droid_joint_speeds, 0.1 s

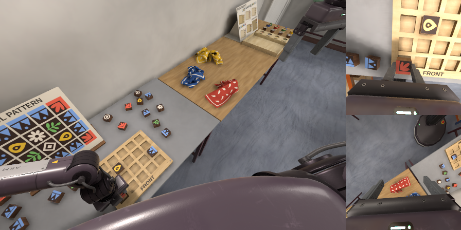R joints -3 143 -5 89 -80 53 94, 395 -500 1283, 0 0 -100, 0 100 0, 110. L joints 75 48 -117 130 -66 -33 18, 250 168 862, 0 1 -100, 50 -87 -1, 39. Torso joints 813. Base. Camera 124 -21 1514, 56 -17 -81, -28 -96 0

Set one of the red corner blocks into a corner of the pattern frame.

[0.02, 0.00, 0.01, 0.02, -0.01, -0.01, 0.01, 0.00, -0.17, -0.52, -0.05, -0.25, -0.35, -0.19, 0.53, 0.74, 0.001, 0.000, 0.000, 0.00]
